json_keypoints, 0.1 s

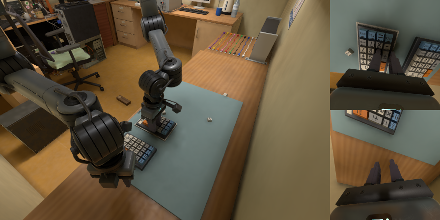R 348 -270 100, 0 0 -100, 87 49 0, 28. L 291 -25 44, 0 0 -100, 0 -100 0, 26. Base. Camera 526 -348 537, -36 61 -71, 85 52 2
{"right": {"points": [348.1, -270.8, 220.0, 327.0, -282.2, 100.0, 368.9, -258.4, 100.0]}, "left": {"points": [291.0, -25.6, 164.1, 291.0, -48.3, 44.0, 290.9, -2.1, 44.2]}, "base": [0.0, 0.0, 0.000]}

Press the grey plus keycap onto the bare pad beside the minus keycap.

{"right": {"points": [348.1, -270.9, 219.9, 327.0, -282.3, 99.9, 368.9, -258.5, 99.9]}, "left": {"points": [291.1, -25.7, 164.4, 291.1, -50.9, 44.3, 291.0, 0.3, 44.5]}, "base": [-0.2, 0.2, 0.000]}
